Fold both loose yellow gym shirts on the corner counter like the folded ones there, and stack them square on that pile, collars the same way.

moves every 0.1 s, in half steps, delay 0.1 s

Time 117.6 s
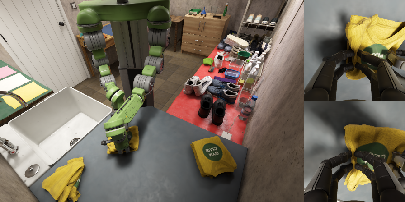C543 R449684382503599485522485404000t519490644i518506643m482507643r482491644e417648457 L454683352496598520478480595000t519510644i518494642m482492643r482508644e483621413

R503502503 L503500501502500499500t500481491i500523488m500526486r500474485
L503500501502500499500t500485493i500518491m500521490r500479489
L503498501503500501500t500487494i500516493m500518492r500481491
L502498499t500491496i500510496m500513495r500487494
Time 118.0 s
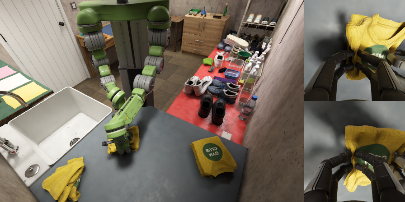C543 R450685382503599485522485404000t519490644i518506643m482507643r482491644e417649457 L455683352496597522478478595000t519510645i518494643m482492644r482508645e483620412

L502498499t500499500i500499501m500501500r500498499
L502498499502500499500t500507501i500490503m500491502r500508501
Lt500506501i500490503m500492502r500508502
L501498497501500502500t500509501i500487503m500488502r500512502
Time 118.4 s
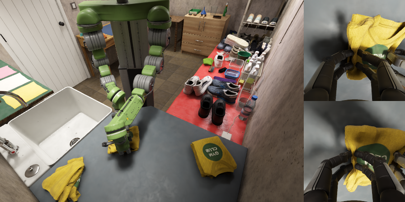C543 R450685382503599485522485404000t519490644i518506643m482507643r482491644e417649457 L455683352496597523478477595009t519514646i518489645m482488645r482512645e483619411

L501500497t500503500i500495501m500495501r500505501
L501498497502500499500t500506500i500494500m500494500r500506500
L503496497502500499500t500502500i500498500m500498500r500502500
L503496497t500505500i500494500m500495500r500506500
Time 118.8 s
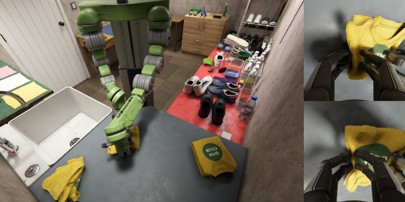C543 R450685382503599485522485404000t519490644i518506643m482507643r482491644e417649457 L455683351496597524478475594025t519521646i518480647m482480647r482520647e483618409

L503498497501500502500t500502500i500497500m500497500r500503500
L501498497t500505500i500494500m500494500r500506500
L503496497502500499500t500502500i500498500m500497500r500502500
L503496497502500499500t500505500i500495500m500494500r500505500
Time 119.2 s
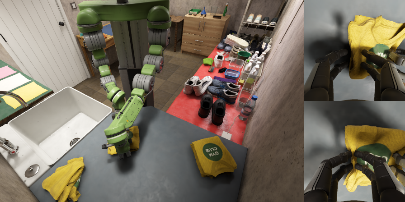C543 R450685382503599485522485404000t519490644i518506643m482507643r482491644e417649457 L455683349495597525478474594036t519526647i518474647m482474647r482526647e483615407

L502496495t500503500i500498500m500498500r500502500
L503496497501500502500t500506500i500494500m500494500r500506500
R501500502 L503496497t500502500i500497500m500498500r500503500
L502494495502500499500t500505500i500494500m500494500r500506500
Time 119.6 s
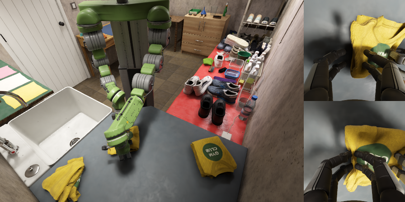C543 R450685382503599485522485404000t519490644i518506643m482507643r482491644e417649457 L456682348494596526479473594045t519531647i518469647m482469647r482531647e483613405

L501496497502500499500
L499496498
L501498502
hold
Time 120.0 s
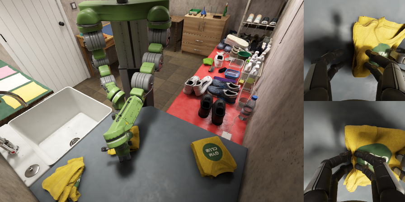C543 R450685382504599485522485404000t519490644i518506643m482507643r482491644e417649457 L456682347495596527478472594052t519534647i518466647m482465647r482534647e482610403

hold
hold
hold
hold
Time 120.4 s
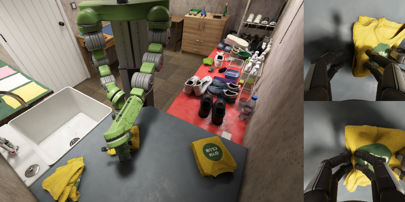C543 R450685382503599485522485404000t519490644i518506643m482507643r482491644e417649457 L456682347495596527478472594053t519534647i518466647m482465647r482534647e482611403

hold
hold
hold
hold
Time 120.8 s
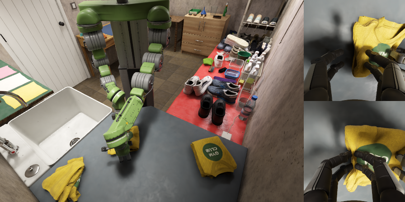C543 R450685382503599485522485404000t519490644i518506643m482507643r482491644e417649457 L456682347495596527478472594053t519534647i518466647m482465647r482534647e482611403

hold
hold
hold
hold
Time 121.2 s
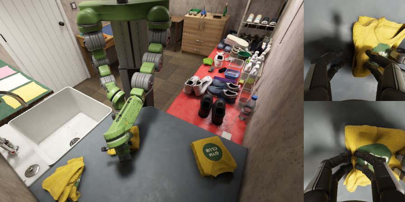C543 R450685382503599485522485404000t519490644i518506643m482507643r482491644e417649457 L456682347495596527478472594053t519534647i518466647m482465647r482534647e482611403

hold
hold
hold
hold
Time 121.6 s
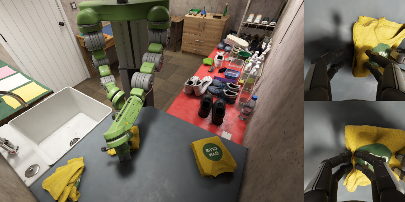C543 R450685382503599485522485404000t519490644i518506643m482507643r482491644e417649457 L456682347495596527478472594053t519534647i518466647m482465647r482534647e482611403

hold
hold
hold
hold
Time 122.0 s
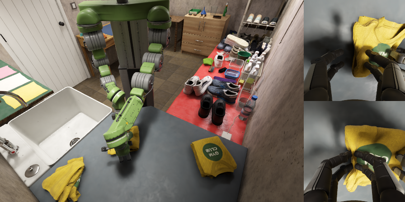C543 R450685382503599485522485404000t519490644i518506643m482507643r482491644e417649457 L456682347495596527478472594053t519534647i518466647m482465647r482534647e482611403

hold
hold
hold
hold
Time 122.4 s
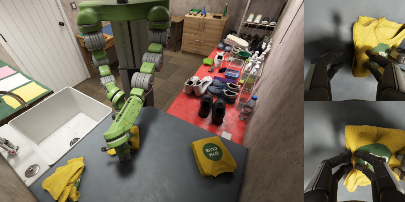C543 R450685382503599485522485404000t519490644i518506643m482507643r482491644e417649457 L456682347495596527478472594053t519534647i518466647m482465647r482534647e482611403

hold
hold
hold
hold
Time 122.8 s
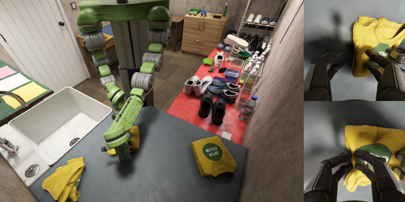C543 R450685382503599485522485404000t519490644i518506643m482507643r482491644e417649457 L456682347495596527478472594053t519534647i518466647m482465647r482534647e482611403

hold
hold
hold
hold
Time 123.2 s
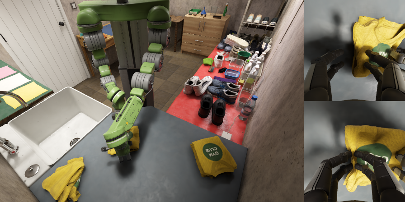C543 R450685382503599485522485404000t519490644i518506643m482507643r482491644e417649457 L456682347495596527478472594053t519534647i518466647m482465647r482534647e482611403

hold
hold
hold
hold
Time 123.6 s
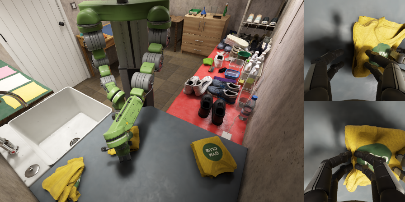C543 R450685382503599485522485404000t519491644i518506643m482507643r482491644e417649457 L456682347495596527478472594053t519534647i518466647m482465647r482534647e482611403

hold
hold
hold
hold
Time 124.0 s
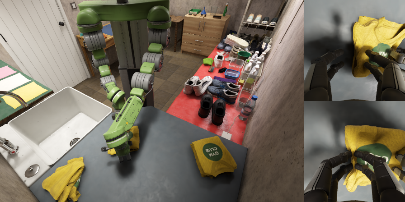C543 R450685382503599485522485404000t519491644i518506643m482507643r482491644e417649457 L456682347495596527478472594053t519534647i518466647m482465647r482534647e482611403

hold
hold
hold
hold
